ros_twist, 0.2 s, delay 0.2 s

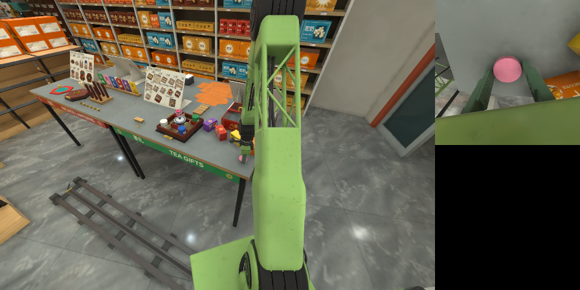R 609 -160 7, 0 0 -100, 93 -36 0, 57. Base. Head -16 43. Camera 19 172 746, 70 -20 -69, -28 -96 0

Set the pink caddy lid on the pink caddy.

twist: {linear: {x: 0.000, y: 0.000, z: 0.000}, angular: {x: 0.00, y: 0.00, z: 0.00}}
gripper: {position: 0.045}
cmd_vel: {linear: {x: 0.000, y: 0.000}, angular: {z: 0.00}}
head: {pan: 0.00, tilt: 0.00}
